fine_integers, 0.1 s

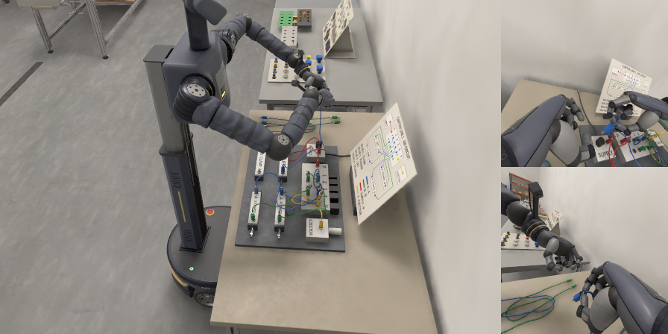R 485 213 213, -13 43 -89, 61 74 27, 0, tips 18 37 106, 19 56 108, 6 44 65, -10 42 58, -21 41 53. L 472 287 210, 5 -89 -46, -99 -11 9, 13, tips 17 -28 107, 17 -67 108, 6 -44 74, -10 -40 66, -22 -39 59. Base. Camera 508 -1379 1250, -16 73 -66, 98 17 -4
48461,21287,21346,-8800,-26817,-5472,0,1754,3681,10589,1927,5563,10793,630,4394,6511,-1000,4204,5822,-2130,4081,5280,47196,28683,21013,16684,-14184,9198,1251,1727,-2755,10695,1750,-6653,10790,585,-4359,7367,-967,-4010,6561,-2179,-3937,5902,0,0,0

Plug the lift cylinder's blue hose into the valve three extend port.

48857,16693,21197,-9885,-26870,-5099,0,1765,3917,10447,1970,5247,10639,630,4394,6611,-1010,4216,5817,-2090,4074,5288,46206,30839,18717,17722,-14146,7012,1244,1724,-2764,10694,1757,-6617,10778,579,-4378,7375,-971,-4010,6569,-2166,-3936,5917,0,1,-3
